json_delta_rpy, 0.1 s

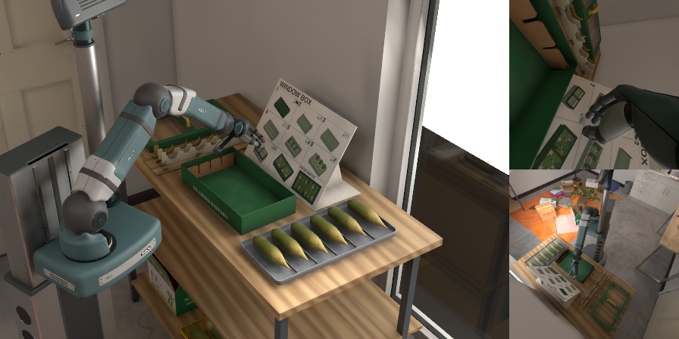R 65 752 985, 49 50 -71, -68 73 4, 13, tips 15 32 124, 23 61 126, 6 61 126. Base. Camera 1274 -934 2199, -50 68 -54, 81 59 0

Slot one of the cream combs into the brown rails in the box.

{"arm": {"position": {"x": -0.4, "y": -0.2, "z": 0.0}, "grip": 0.13}, "base": {"forward": 11.3, "left": 0.2, "turn_left": 3.0}}
